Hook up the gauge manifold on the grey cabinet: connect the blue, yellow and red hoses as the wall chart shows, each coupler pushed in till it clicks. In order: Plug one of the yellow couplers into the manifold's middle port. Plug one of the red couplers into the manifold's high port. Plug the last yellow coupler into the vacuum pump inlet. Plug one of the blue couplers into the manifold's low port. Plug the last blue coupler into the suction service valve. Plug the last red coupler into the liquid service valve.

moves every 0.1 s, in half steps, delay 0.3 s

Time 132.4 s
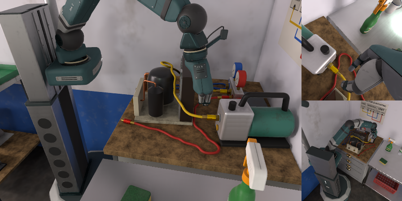C532 R539585390517585550504550413017t515525624i515569625m506543574e458499441

R487450502509506511500i500502500
R480424503513510515500
R475410512516512518500
R473418538518516519500
R474438566515522519500
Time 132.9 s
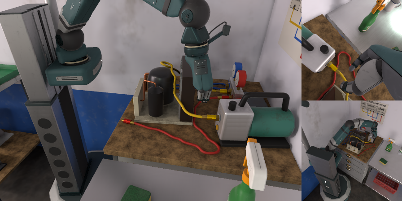C532 R537578391514583553499554416021t515522624i515571625m506544574e458499441

R475458589513524518500
R475472600509524517500
R474480604506522517500
R475482606506520517500
R481490605506516520500
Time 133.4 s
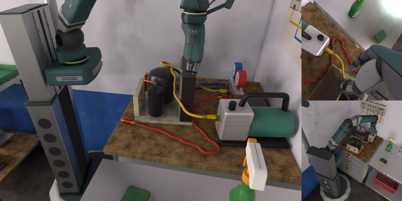C532 R530561406512578561475562425021t515522624i515571625m506544574e454493449

R488498607505512521500
R491504606504506523500
R492506608504502523500
R492510608501500523500
R494510606498500523500
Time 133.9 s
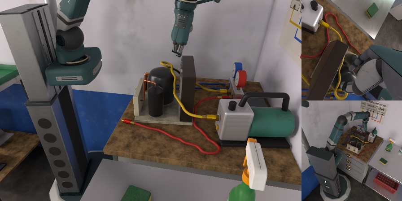C532 R525559433509578562455559433021t515522624i515571625m506544574e450487460

R492510605498498523500
R492514602497496524500
R495532596495498526500
R497552585492500529500
R498574569491502527500
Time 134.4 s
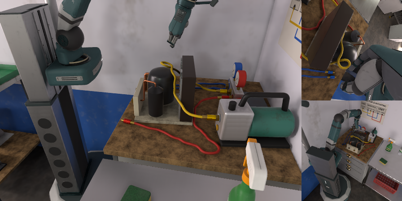C532 R522561462493579561444548432021t515522624i515571625m506544574e454487470

R498588555490502529500
R499594548488504527500
R499596542487504526500
R496600521488508522500
R496604499489510515500
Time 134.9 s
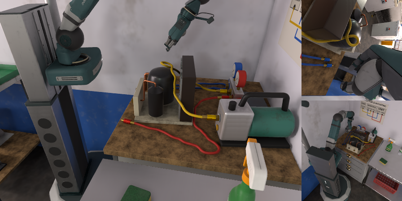C532 R520578482474580554434526430021t515522624i515571625m506544574e468497478

R495602479492512509500
R492596473493512507500
R494580478495512506500
R497560483496508504500
R498532490
